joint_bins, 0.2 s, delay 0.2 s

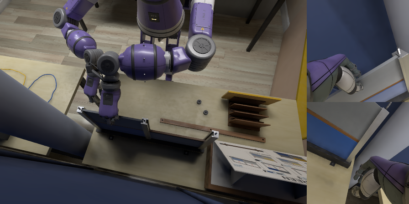R joints 45 53 -49 123 18 -78 68, 441 -212 862, 0 0 -100, 98 -19 0, 19, tips 15 30 124, 24 64 125, 7 64 125, -9 40 66. L joints 103 11 -84 87 43 -87 79, 578 -49 1027, 5 1 -100, -100 -8 -5, 7, tips 14 -35 125, 24 -56 126, 7 -57 125, -9 -38 59. Torso joints 472. Base. Camera 762 183 1657, -40 -13 -91, -22 97 -4

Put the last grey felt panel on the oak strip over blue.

128 128 128 128 128 128 128 50 128 128 128 128 128 128 128 128 128 128 128 128 133 128 133 129 133 123 125 48 128 131 128 128 124 128 128 125 128 128 128 130 128 128 128 128
